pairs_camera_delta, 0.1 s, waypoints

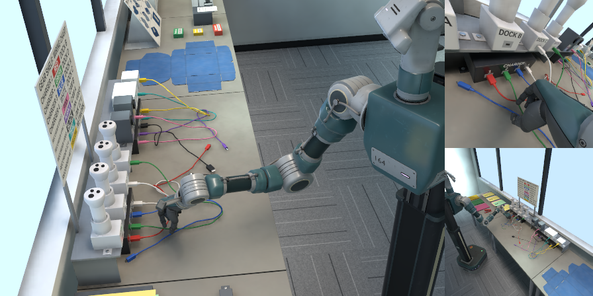R -167 244 1639, -6 87 50, -64 -42 65, 11, tips 15 29 124, 15 65 126, 6 44 75, -10 40 66, -22 39 59. Base. Camera 1168, -5 -82 -57

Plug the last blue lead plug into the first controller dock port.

position x=-3 y=+5 z=+3 rotation rx=+0.0 ry=+0.1 rz=+0.4 grip=+1 thumb thumb_x=+0 thumb_y=+0 thumb_z=+0 index index_x=+1 index_y=+0 index_z=+0 middle middle_x=+0 middle_y=+0 middle_z=-1 ring ring_x=+0 ring_y=+0 ring_z=+0 little little_x=+0 little_y=+0 little_z=+0 | base forward=+0 left=+0 turn_left=+0.0
